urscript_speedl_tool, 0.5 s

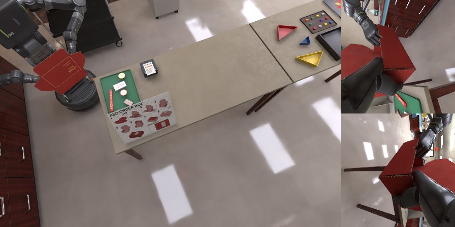R -931 1178 668, 44 80 -40, 67 0 74, 5, tips 14 37 124, 21 56 124, 4 57 124, -12 58 121, -27 57 109. L -771 1178 857, 46 79 -40, 65 1 76, 5, tips 13 -35 124, 21 -55 125, 5 -56 125, -13 -57 122, -27 -57 109. Base. Camera 1309, -3 94 35, 100 3 0

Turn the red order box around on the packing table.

speedl(in_tool([0.000, -0.004, 0.001, 0.00, 0.00, 0.00]), a=5) # right
rq_move(255) # right
set_thumb([0.001, 0.002, -0.001]) # right
set_index([0.000, -0.002, -0.001]) # right
set_middle([0.000, -0.002, 0.000]) # right
set_ring([0.002, -0.003, 0.000]) # right
set_little([0.000, 0.000, 0.000]) # right
speedl(in_tool([0.000, -0.004, 0.000, 0.00, 0.00, 0.00]), a=5) # left
rq_move(255) # left
set_thumb([0.000, 0.000, 0.000]) # left
set_index([0.000, 0.000, 0.000]) # left
set_middle([0.000, 0.000, 0.000]) # left
set_ring([0.000, 0.000, 0.000]) # left
set_little([-0.002, -0.001, 0.000]) # left
set_base([0.018, 0.036, -0.018])
